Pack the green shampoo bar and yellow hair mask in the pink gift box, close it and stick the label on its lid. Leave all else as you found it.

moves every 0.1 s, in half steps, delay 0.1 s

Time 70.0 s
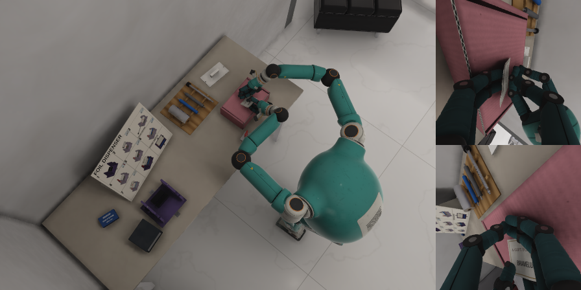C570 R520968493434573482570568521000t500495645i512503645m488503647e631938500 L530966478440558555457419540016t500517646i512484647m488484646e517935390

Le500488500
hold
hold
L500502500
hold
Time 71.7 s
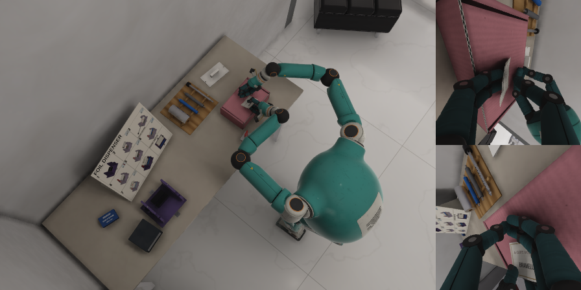C570 R520966495435573481570568521000t500495645i512506646m488503647e631937499 L531965477441559555458419540016t500517646i512484647m488483647e516933389

R500462519 L497486499499518498500
R500472514 L490486504499518498500m500501499
R500484507 L486488511502512499500
R500494504t500501499 L483494518500506500500
L479500523500504500500
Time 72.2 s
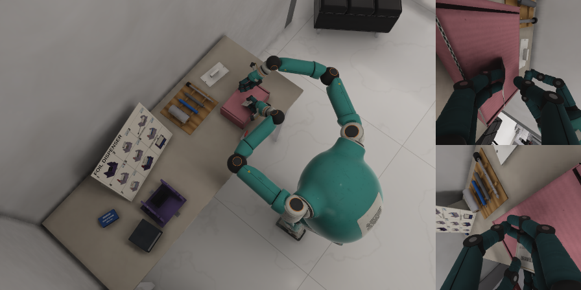C570 R520958498435573481570568520000t500496645i512506646m488504647e630934499 L529962478448559562462419545016t500517646i512484647m488484646e512931385

Rt500502499 L479504523
Ri500499500 L485508517
L494512509
L501516502
L505516497
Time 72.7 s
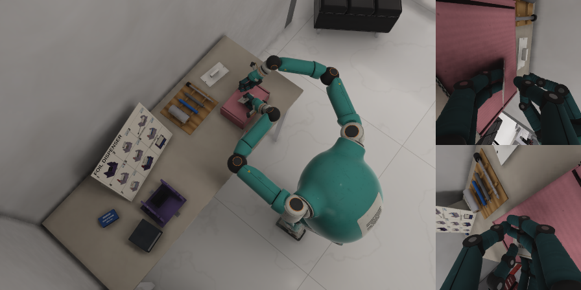C570 R520958499434573481570568520000t500496645i512506646m488504647e630934499 L525964483449559563463419546016t500517646i512484647m488484646e512932385

L505512497
hold
L502502499
hold
hold
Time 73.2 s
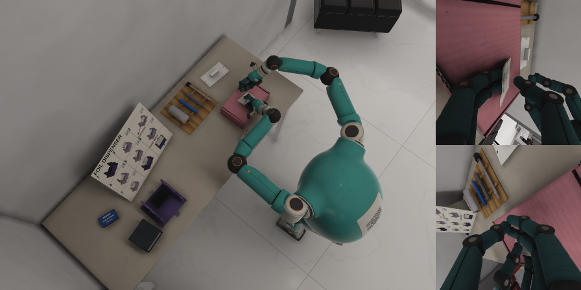C570 R520958499434573481570568520000t500496645i512506646m488504647e630934499 L526966482449559563463419546016t500517646i512484647m488484646e512934385

Lm500499500
hold
hold
Lm500500501
hold
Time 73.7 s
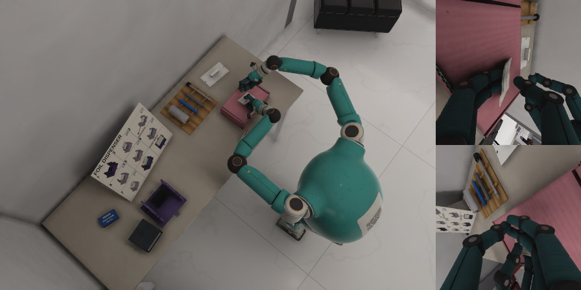C570 R520958499434573481570568520000t500496645i512506646m488504647e630934499 L526966482449559563463419546016t500517646i512484647m488484646e512934385

hold
hold
L501500502500494500500
R499502498 L501500502500488500500m500500499
R500508496 L504500502500484500500
